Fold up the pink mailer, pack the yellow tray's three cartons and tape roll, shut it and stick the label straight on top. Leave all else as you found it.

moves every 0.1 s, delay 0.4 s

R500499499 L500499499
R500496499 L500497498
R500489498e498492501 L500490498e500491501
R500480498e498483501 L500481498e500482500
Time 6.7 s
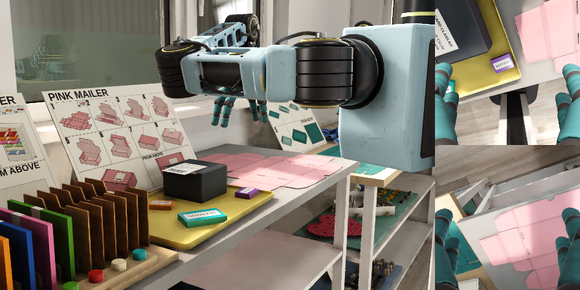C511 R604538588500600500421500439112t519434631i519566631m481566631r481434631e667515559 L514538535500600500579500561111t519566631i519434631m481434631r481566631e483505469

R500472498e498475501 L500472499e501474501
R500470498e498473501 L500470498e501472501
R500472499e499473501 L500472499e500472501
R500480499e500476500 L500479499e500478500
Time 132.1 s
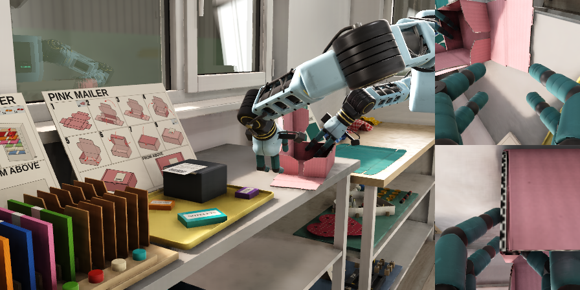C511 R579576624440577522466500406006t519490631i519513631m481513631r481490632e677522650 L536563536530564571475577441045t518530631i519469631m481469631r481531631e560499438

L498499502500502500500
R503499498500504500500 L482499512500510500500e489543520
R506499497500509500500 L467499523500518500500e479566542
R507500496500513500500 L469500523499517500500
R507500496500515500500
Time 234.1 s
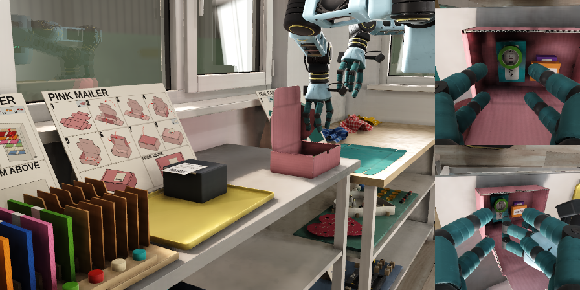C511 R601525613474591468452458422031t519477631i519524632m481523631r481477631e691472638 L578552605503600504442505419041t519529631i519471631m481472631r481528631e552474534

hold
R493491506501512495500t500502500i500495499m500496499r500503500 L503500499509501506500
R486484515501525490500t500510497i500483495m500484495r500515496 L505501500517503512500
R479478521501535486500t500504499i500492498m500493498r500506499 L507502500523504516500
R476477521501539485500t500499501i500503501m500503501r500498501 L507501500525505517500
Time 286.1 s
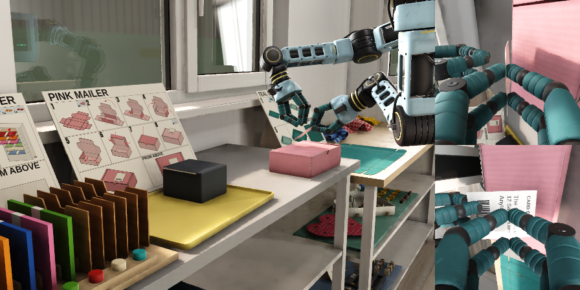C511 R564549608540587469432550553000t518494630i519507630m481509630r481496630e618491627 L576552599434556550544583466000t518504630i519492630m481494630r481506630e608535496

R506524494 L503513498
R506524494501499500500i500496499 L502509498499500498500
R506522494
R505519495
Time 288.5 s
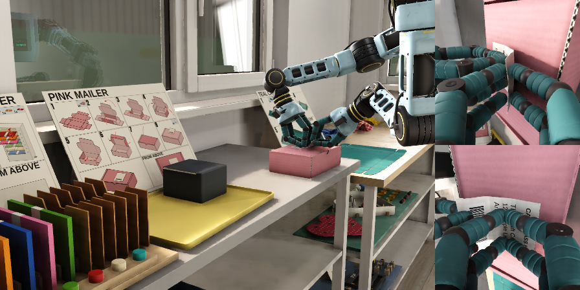C511 R567566606540587470431550552000t518493631i519503628m481504628r481493631e619498623 L576562598437562547550579464003t518510631i519491630m481492630r481510631e609535496

Rr500518492 L507500494t500498499i500503499m500504499r500495499
Ri500489495m500491496 L508500494t500493498i500509497m500510496r500487497
Rt500514494 L509500493t500489497i500514494m500515494r500482494
L510499493r500486495
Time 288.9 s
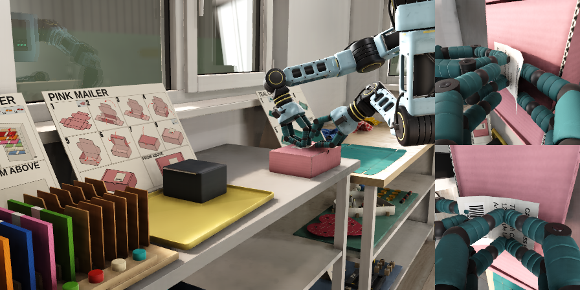C511 R567566606540587470431550552000t518492631i519502628m481503628r481493631e619499623 L577561598437561547550579464019t518520631i519485631m481485631r481519631e609535496

L510499492t500493498i500508497m500508497
L510499492t500498500i500501501m500503500r500496499
R501504500 L511499492t500500501i500497502m500500501r500499500
L512499491t500502501i500496502m500499501r500501500
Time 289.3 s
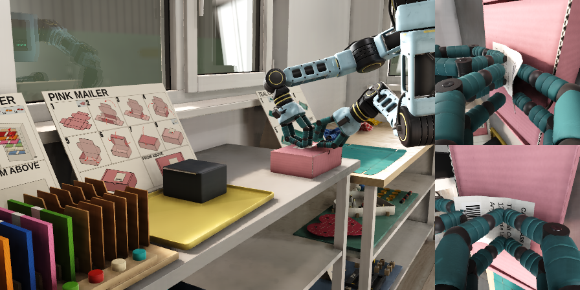C511 R567566605540586470431550552000t518492632i519501629m481502628r481492632e619499623 L579562597437561547549579464006t518515629i519492628m481493628r481512630e610535495

L512499491t500502501i500495502m500498501r500502500
Ri500491496 L510499493t501500500i500498502r500499500
Li500498502m500498502
Rt500513495i500493498m500496499r500517492 Lt500499500m500498501r500499500
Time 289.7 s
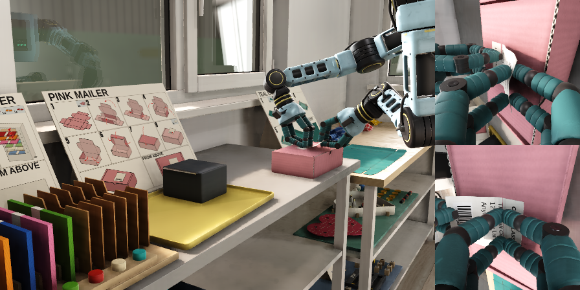C511 R567567605540586470431550552000t518491632i519500628m481501628r481492633e619499623 L581562595437561547550579464000t518512630i519496627m481495628r481510630e611535493

Rt500508497i500501501m500503502r500509496
Rt500508497i500502501m500504502
R501503500t500507497i500503501r500508496 Lt500498500i500502500m500502500r500497499
R501495500t500499499i500511502m500512503r500500498 L500499500t501495498i500507497m500507498r500492497
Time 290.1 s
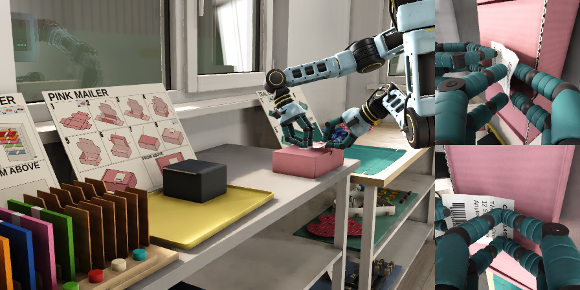C511 R567567605540586470431550552000t518491632i519500628m481501627r481492633e619499623 L584562593437561547550579464005t518514631i519492630m481493629r481511631e612535491

R501487500t500484500i500525504m500525504r500484500 L498499501t501492497i500511495m500511495r500487494
R499481501t500476499i500534503m500533503r500474499 L497500501t500493497i500511495m500512495r500487494
R498481502501500501500t500477499i500531501m500529501r500476499 L498501501500501500500t500494498i500510496m500511495r500488495
R494486505502500503500i500523499m500522500 Li500509496r500488495
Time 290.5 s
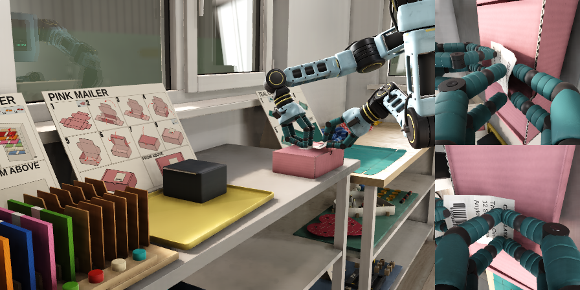C511 R567567605540586470431550552000t518490633i519500628m481501627r481491633e619499623 L584562593437561547550579464005t518513631i519492630m481492630r481512631e612535491

R491492507503500504500t500495499i500510499m500509500 L500501498
R489497509503500504500i500501500m500501500
R488500509504501505500i500497500m500497500 L501501498
R488500508504501505500t500501500
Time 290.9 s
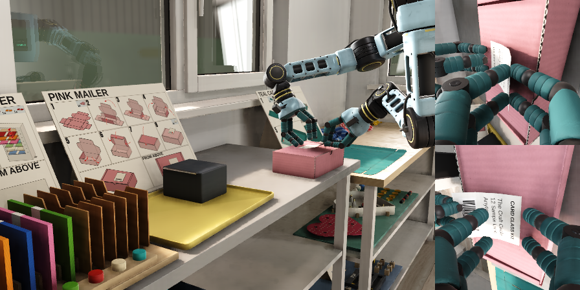C511 R567562606540587470431550552044t518469632i519529631m481529631r481471632e620497625 L583562593437562547550579463000t519509629i519496629m481496629r481508630e612535491

R488501508504501505500i500498500r500501500
R489501508504500505500i500498500
R489501508504500505500
R491502507503500504500
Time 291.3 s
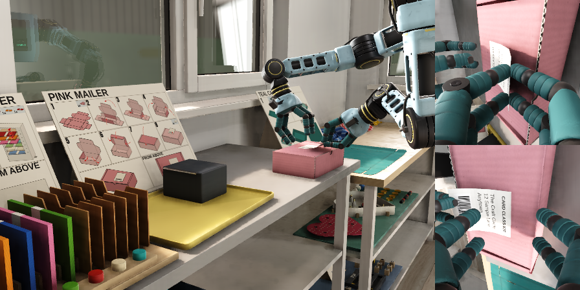C511 R563560609536590473428544554057t518464631i519537631m481537631r481464631e619496625 L583562593437562548549579463000t519509630i519496629m481496629r481508630e612535491

R493503505502500503500
R497505502502500502500
R499507500
R501509499
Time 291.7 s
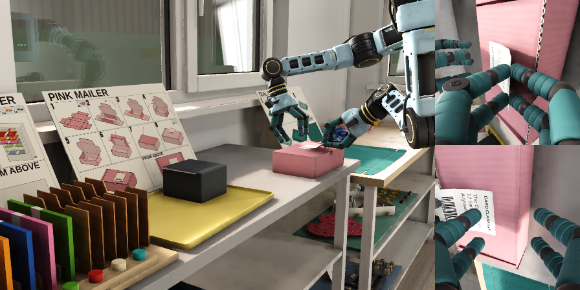C511 R559561612530593477426538556054t518465631i519535631m481535631r481465631e617494624 L583562593437562548549579463000t519509630i519496629m481496629r481508630e612535491

R501510499
R501511499
R501512499
R501512498
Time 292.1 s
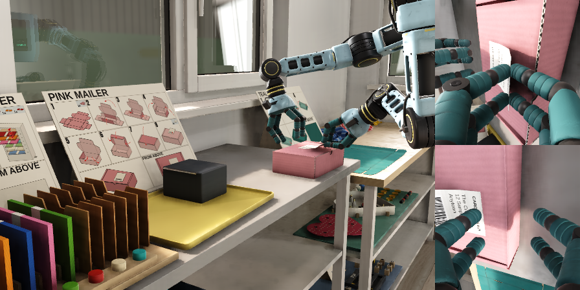C511 R557562613528594479426535557054t518465631i519535631m481535631r481465631e617494623 L583562593437562548549579463000t519509630i519496629m481496629r481508630e612535491

R501512498
hold
hold
Rt500501500
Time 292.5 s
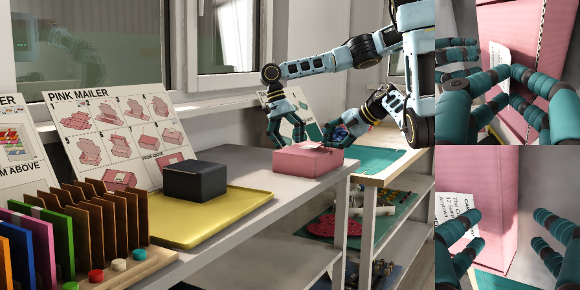C511 R557566614528594480426534557054t518465631i519535631m481535631r481465631e616496622 L583562593437562548549579463000t519509630i519496629m481496629r481508630e612535491

R501501499500500501500
hold
hold
Rr500501500
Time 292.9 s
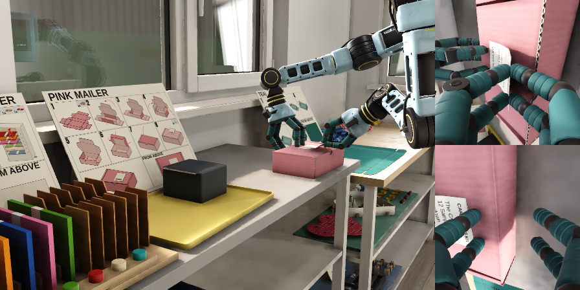C511 R557569613528594479426535557054t518465631i519535631m481535631r481465631e615497620 L584562593437562548549579463000t519509630i519496629m481496629r481508630e612535491

L500499499
Rt500502500 L500495500
L499491500
L498488501
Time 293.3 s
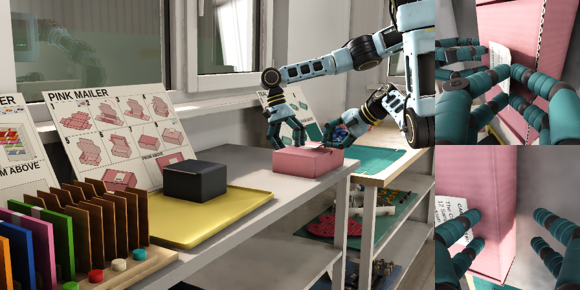C511 R557569613527594479425535557054t518465631i519535631m481535631r481465631e616497620 L583562593437562548549579463000t519509630i519496629m481496629r481508630e612535491

L497487502
L497487502
L497487502e496500505
L497487502500500501500
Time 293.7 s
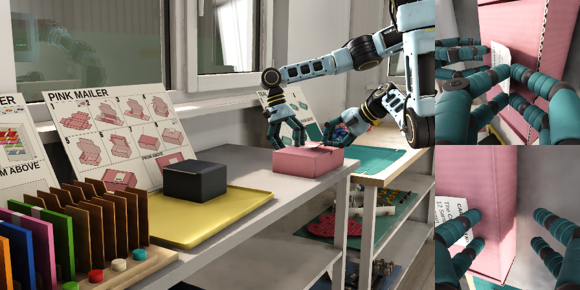C511 R557569613527594479425535557054t518465631i519535631m481535631r481465631e616497620 L583561593437562548549579463000t519509630i519496629m481496629r481508630e612535491

Rt501502500 L498487502501501502500
L498487501502500502500
L499488500502500503500
Rt500502500 L499491500
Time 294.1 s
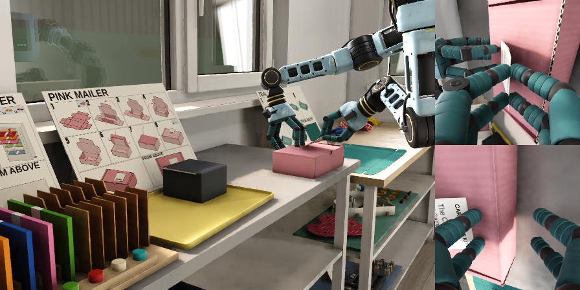C511 R557569613527594479425535557054t518465631i519535631m481535631r481465631e616497620 L582557594437562548549579463000t519509630i519496629m481496629r481508630e612535492

hold
hold
hold
hold
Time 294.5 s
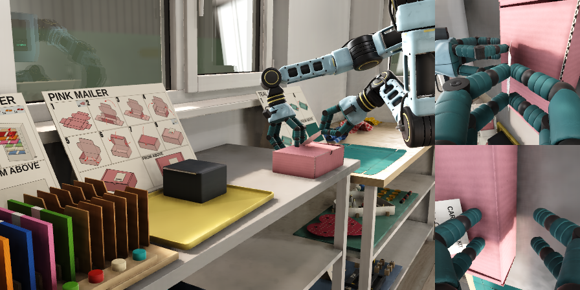C511 R557569613527594479425535557054t519465631i519535631m481535631r481465631e616497620 L581552595436560549548580464000t519509630i519496629m481496629r481508630e611535493

R500492500
R500484500r500502500e501492509
R499477501r500501500
R500476500t500499500 L500500499
R502481499r500499500 L497502502
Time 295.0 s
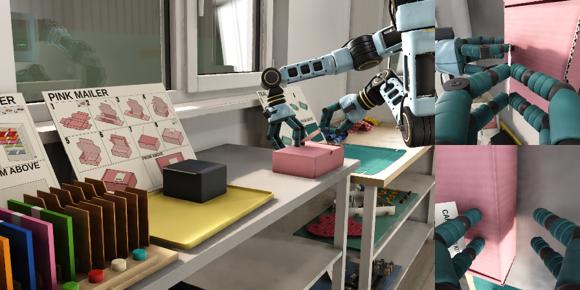C511 R557569613527594479425535557054t519465631i519535631m481535631r481465631e616497620 L581551595436559549547581464000t519509630i519496629m481496629r481508630e611535493

R503488497 L492506505
R505495496 L491509507
R506500495 L493512505t500494497i500508496m500511494r500489495
R507503495 L497513502500500499500
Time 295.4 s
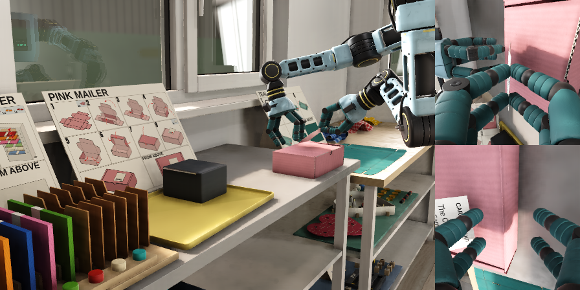C511 R557563614527594479425534557052t519467631i519535631m481535631r481466631e617494624 L581551595436559549547581464000t519509630i519496629m481496629r481508630e611535493

R507505495 L500514499
R506507495 L502514497499500498500
R505509496 L503514496
R504511496 L504513497499500498500
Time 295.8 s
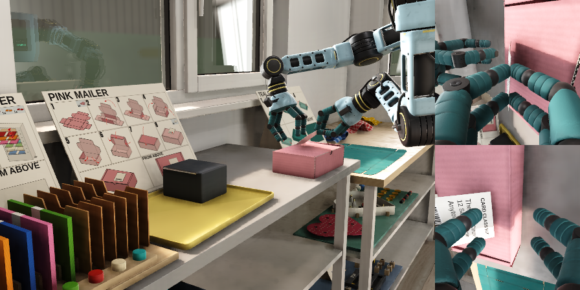C511 R558560613527594479425534557053t519466631i519535631m481535631r481466631e618494626 L578554597435559549547581464000t519509630i519496629m481496629r481508630e610535495

R504512497 L504512497
R503512497 L503508497499500499500
R502511498 L502504498
R502511498
